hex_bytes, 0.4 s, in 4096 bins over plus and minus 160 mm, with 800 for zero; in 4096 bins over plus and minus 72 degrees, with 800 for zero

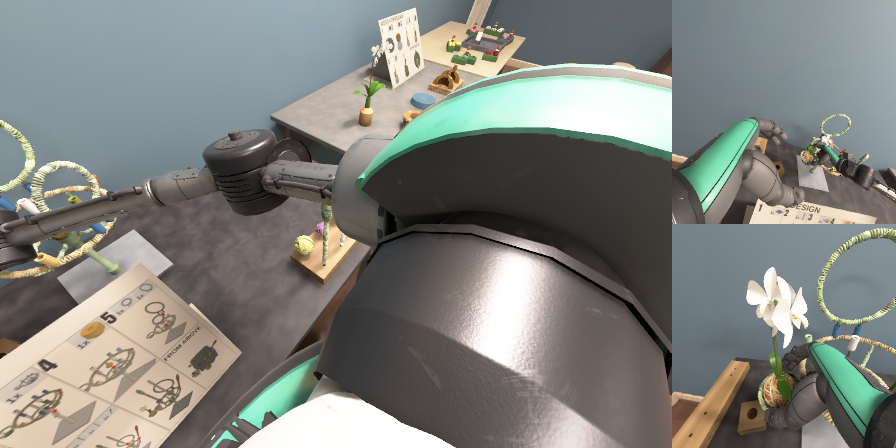R -597 406 152, -49 76 -42, -73 -10 68, 67, tips 15 6 125, 23 87 126, 7 89 126, -10 42 60, -22 40 53. L -531 150 -172, 22 53 82, 97 0 -26, 76, tips 15 -1 124, 24 -92 125, 6 -93 125, -10 -40 66, -21 -39 60. Base. Head -55 50. Camera 634, 4 79 61, 100 -5 0

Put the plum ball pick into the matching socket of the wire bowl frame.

7F67FF7EE80080080048D80782E8028008008007F47EB8008017E582A7FF7F5828800800800800800800349800800800800800800800800800800800800800800800800800800800800
